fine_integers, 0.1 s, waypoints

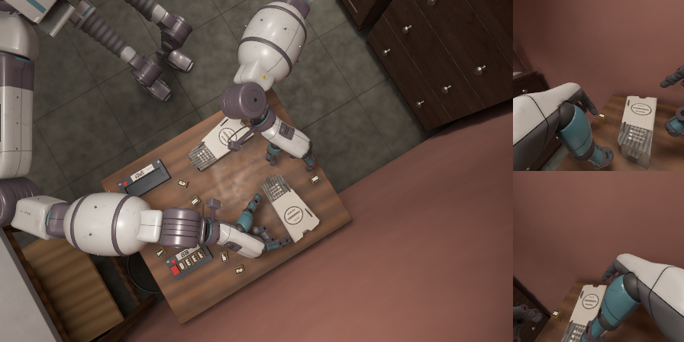R 886 -299 119, 23 67 -70, 94 -33 0, 80, tips 21 -10 153, 21 126 154, 9 54 93. L 844 -141 84, 29 -26 -92, -91 -38 -18, 53, tips 23 -8 153, 21 -108 154, 8 -54 93. Base. Camera 819 -267 1002, -5 6 -100, 82 57 0
88614,-29933,11930,-20781,-14753,-8643,7968,2129,-1005,15291,2096,12598,15368,865,5408,9298,84442,-14132,8423,25011,-17168,6009,5285,2310,-807,15286,2146,-10821,15427,844,-5443,9294,0,0,0

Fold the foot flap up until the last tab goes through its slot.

84220,-31848,16317,-20673,-14696,-8467,8512,2130,-1334,15216,2100,12875,15356,865,5405,9215,83785,-11926,13136,25041,-17124,5977,7909,2101,1144,15224,2131,-12498,15433,842,-5441,9264,-8,-5,2
